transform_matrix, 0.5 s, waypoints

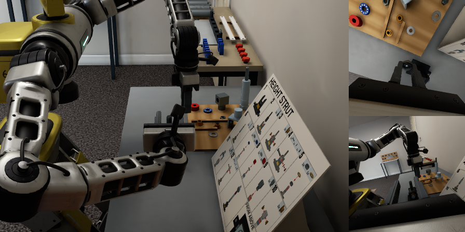R 321 -151 205, 1 100 0, 100 -1 0, 37. L 374 73 120, 0 0 -100, 17 -98 0, 23. Base. Camera 308 -1038 669, 3 89 -46, 100 -3 0
right matrix: -0.004 1.000 0.014 0.321 -0.002 -0.014 1.000 -0.151 1.000 0.004 0.002 0.205; gripper: 0.037
left matrix: 0.985 0.174 0.001 0.374 0.174 -0.985 0.004 0.073 0.002 -0.004 -1.000 0.120; gripper: 0.023
base: 0.000 0.000 0.000

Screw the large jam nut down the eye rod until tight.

right matrix: -0.004 1.000 0.014 0.320 -0.001 -0.014 1.000 -0.152 1.000 0.004 0.001 0.206
left matrix: 0.650 0.760 0.001 0.324 0.760 -0.650 0.000 -0.002 0.001 0.000 -1.000 0.158; gripper: 0.000
